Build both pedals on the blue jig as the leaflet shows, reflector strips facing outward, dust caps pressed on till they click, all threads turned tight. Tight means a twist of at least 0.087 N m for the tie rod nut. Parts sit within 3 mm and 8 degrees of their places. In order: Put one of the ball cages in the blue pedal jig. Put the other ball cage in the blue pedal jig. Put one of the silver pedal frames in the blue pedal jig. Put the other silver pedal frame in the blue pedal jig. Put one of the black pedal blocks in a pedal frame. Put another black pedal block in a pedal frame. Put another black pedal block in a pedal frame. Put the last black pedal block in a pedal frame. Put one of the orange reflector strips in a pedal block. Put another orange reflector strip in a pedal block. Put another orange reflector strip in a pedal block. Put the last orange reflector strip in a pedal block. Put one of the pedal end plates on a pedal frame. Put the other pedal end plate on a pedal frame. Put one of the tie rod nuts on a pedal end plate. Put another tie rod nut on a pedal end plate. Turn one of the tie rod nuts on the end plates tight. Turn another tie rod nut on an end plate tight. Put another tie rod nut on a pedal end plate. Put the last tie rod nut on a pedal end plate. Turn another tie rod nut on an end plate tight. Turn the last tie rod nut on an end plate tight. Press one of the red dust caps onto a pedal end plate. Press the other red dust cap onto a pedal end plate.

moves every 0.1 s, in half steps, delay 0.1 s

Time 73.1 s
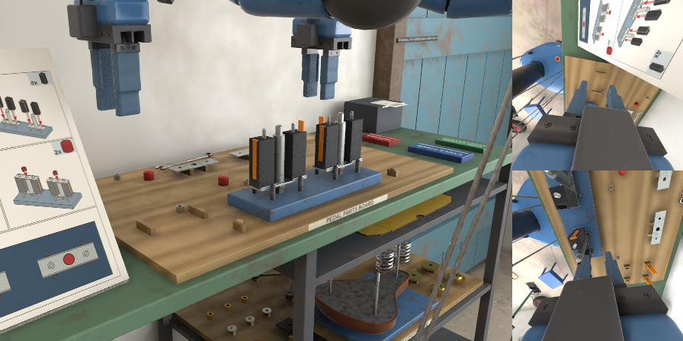C517 R528535482500600500432500574028e598489445 L458529409500600501433499575038e524491370

R496500626
R498498625
R497500624
R495508618502502499500
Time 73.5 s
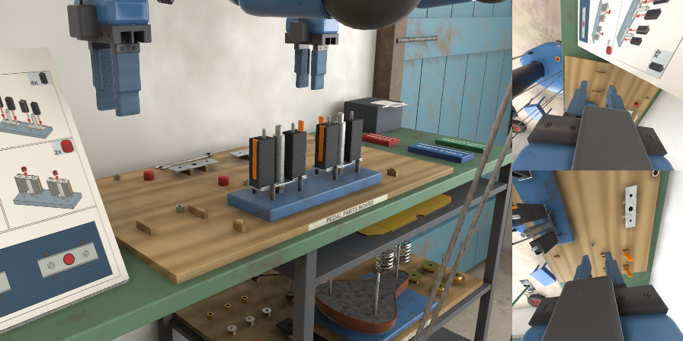C517 R527535510500600499432501574028e588483459 L458529410500600501433499575038e524491370

R496518608
R497536583
R498550556
R499554527
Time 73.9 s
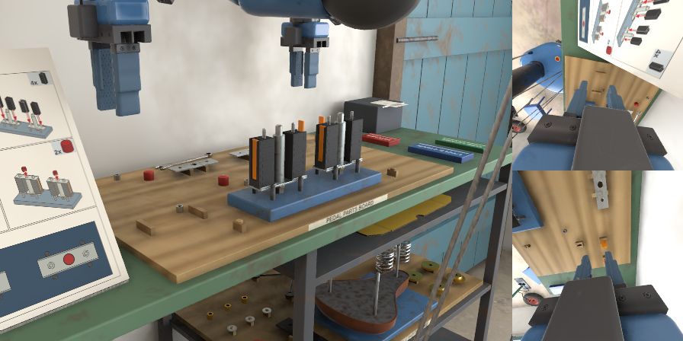C517 R526541534501600499433501574028e579470477 L458529410500600501433499575038e524491370

R500548507
R499528498
R498508497
R499502498501500502500
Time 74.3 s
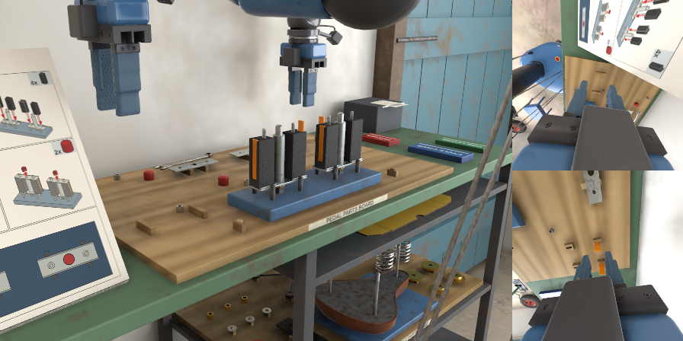C517 R526549536501600500433501574028e577467480 L458529410500600501433499575038e524491370

hold
L500500500
R500508500e501512497 L500508500e498510501
R499520498e501524497 L500520500e498522501
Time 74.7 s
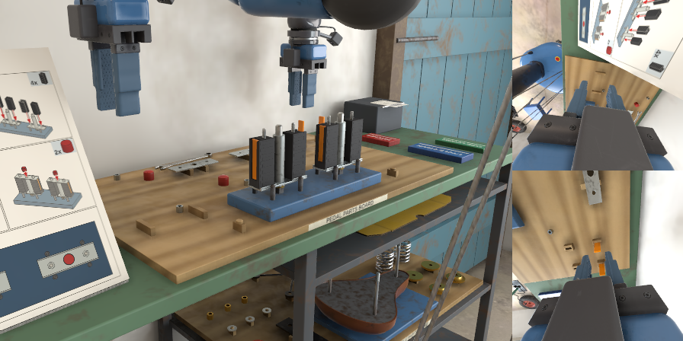C517 R526550536500600500433500574028e577467480 L458529410500600501433499575038e524491370

R501528497e502530499 L500526500e498528501
R500520500e500522500 L500520500e498522501
hold
hold
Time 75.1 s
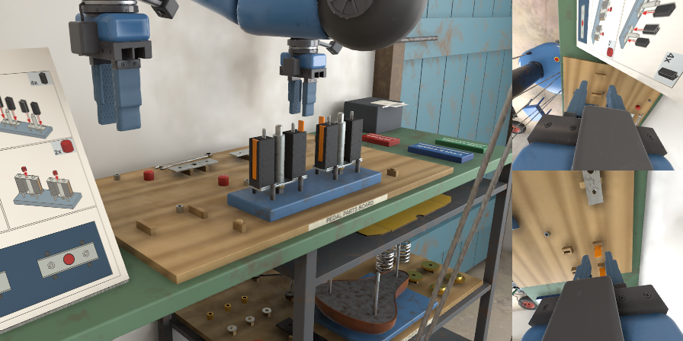C517 R526555536500600500433500574028e577473479 L458534410500600501433500575038e524496370

hold
hold
hold
R502520499
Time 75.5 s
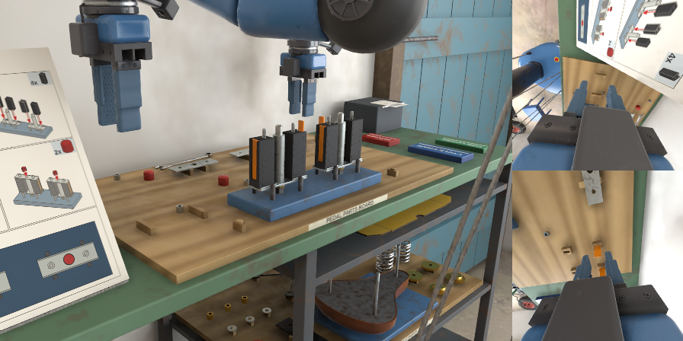C517 R526555536500600500433500574028e577472479 L458534410500600501433499575038e524496370

R502538499500500500483
R502528499
hold
hold
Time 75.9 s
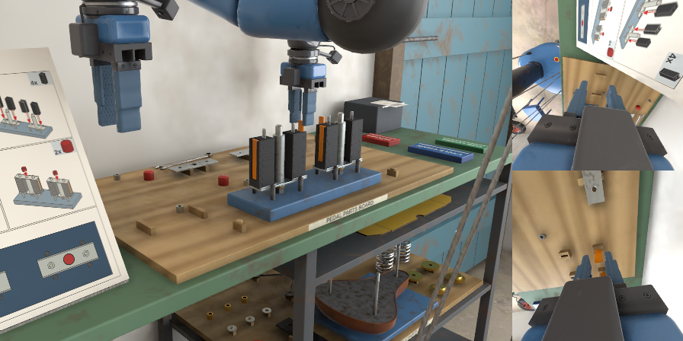C517 R526560536500600500433500574028e576470481 L458534410500600501433499575038e524496370

hold
hold
hold
R500500500500500500496
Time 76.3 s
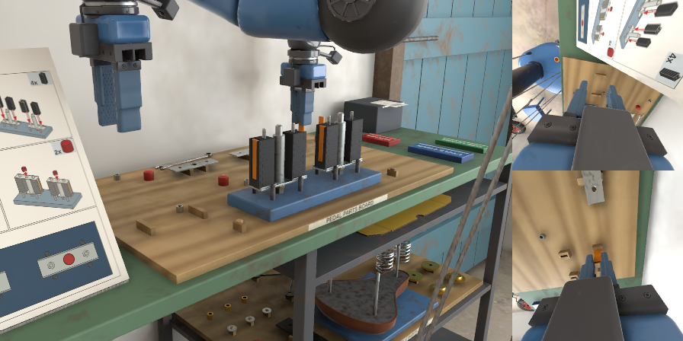C517 R526560536500600500433500574015e576470481 L458534410500600501433499575038e524496370

hold
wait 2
R500462500
R500422500
R501396494
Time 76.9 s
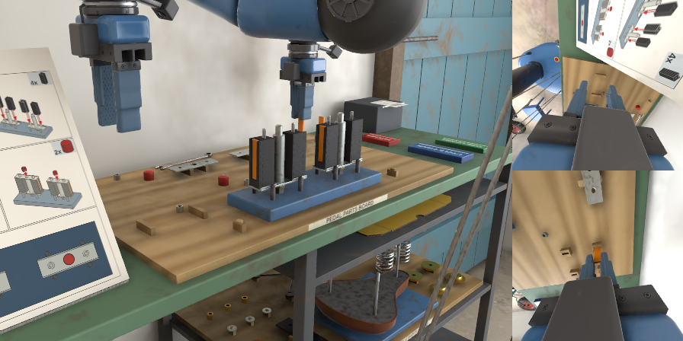C517 R526552536500600500433500574015e579474478 L458534410500600501433499575038e524496370

R501386487500502500500
R500398467499514498500
R499424448495532496500
R497452437492562495500
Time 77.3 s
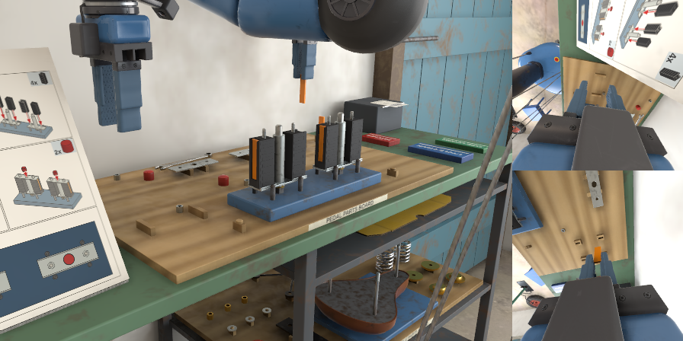C517 R526532531500600500439500579014e581478474 L458534410500600501433499575038e524496370

R494470432491588497500
R496484424489598498500
R495490415487600499500
R493496409488600500500
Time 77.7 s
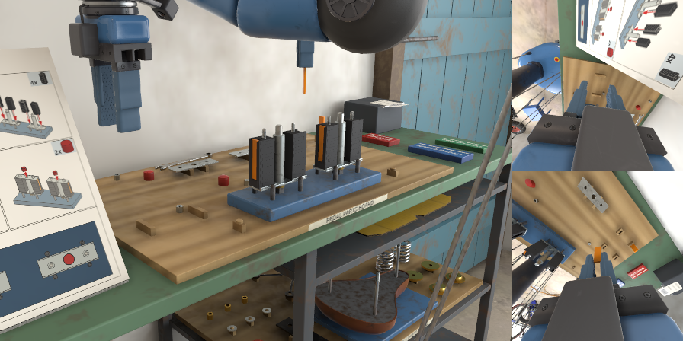C517 R525526515500600493500507600014e583482467 L458534410500600501433499575038e524496370

R491498406489600502500
R491500406490602507500
R490500408491600508500
R490500408492600510500
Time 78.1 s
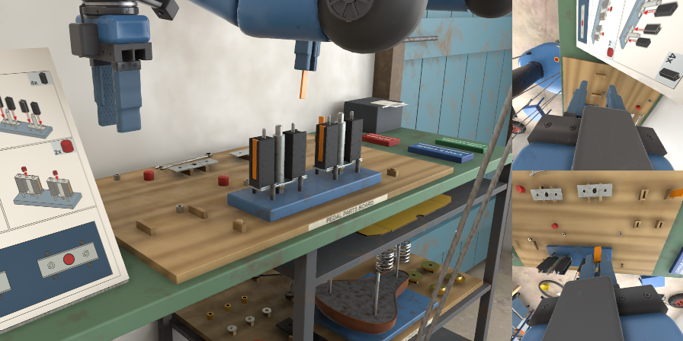C517 R523526495490599490568514572014e590489456 L458534410500600501433499575038e524496370

R490500411494600509500
R492500414497598509500
R491500417498596511500
R494500425499596510500
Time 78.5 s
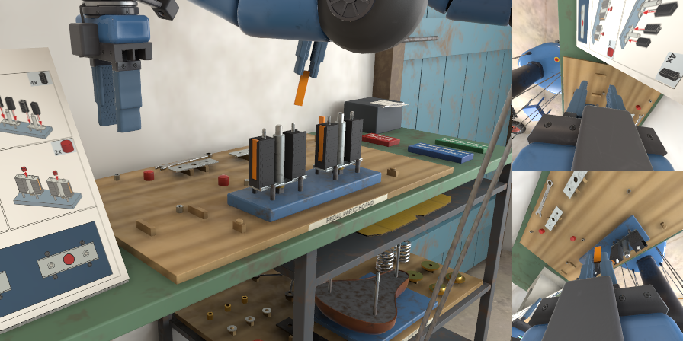C517 R521526476478598500597522506014e600495443 L458534410500600501433499575038e524496370

R494500432501596509500
R495502441504592509500
R499506448504588509500
R500512452503558508500
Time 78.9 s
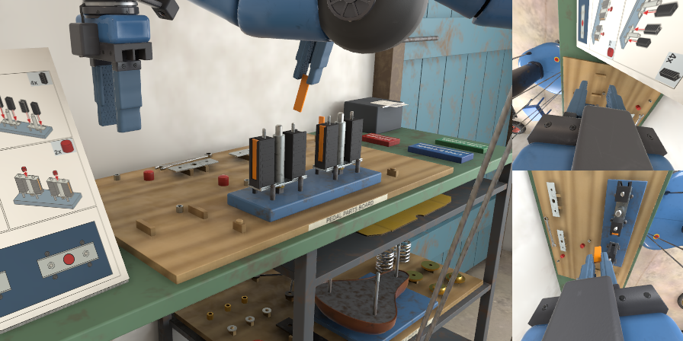C517 R520526461477596519576529442014e607496436 L458534410500600501433499575038e524496370

R498518456501522502500
R499512472
hold
R502502499498500501500
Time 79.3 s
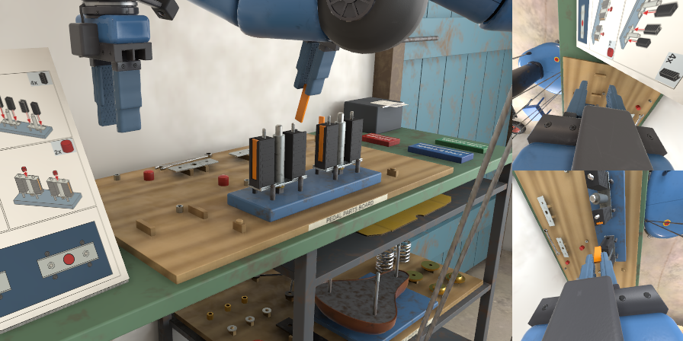C517 R520529454479595524564531430014e608497434 L458534410500600501433499575038e524496370

R500500500
hold
hold
R500500500
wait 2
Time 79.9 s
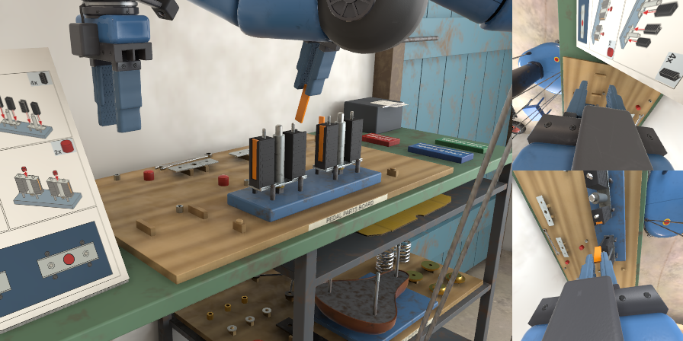C517 R520529454479595523564531430014e609497434 L458534410500600501433499575038e524496370

R500504493
R500506486500502500500
R500508488
R499508496
R499508498
